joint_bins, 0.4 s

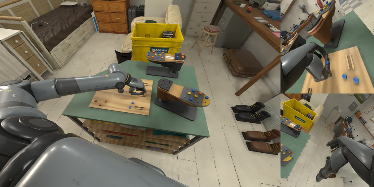R joints 61 91 -13 112 92 -99 38, 505 -335 1282, 0 0 -100, 100 0 0, 96, tips 17 -13 122, 29 106 123, 6 107 125, -18 107 121. L joints 24 72 -45 121 68 -43 -5, 505 191 815, 1 0 -100, -60 80 -1, 3, tips 17 -31 107, 25 -58 109, 6 -44 66, -13 -41 59. Torso joints 620. Base. Head 21 53. Camera 119 27 1367, 57 22 -79, 36 -93 0

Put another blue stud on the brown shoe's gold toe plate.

128 128 128 128 128 128 128 255 128 128 128 128 128 128 128 128 128 128 128 128 156 128 141 151 136 94 160 1 128 128 128 128 128 128 128 128 128 128 128 128 128 128 128 128 128 128
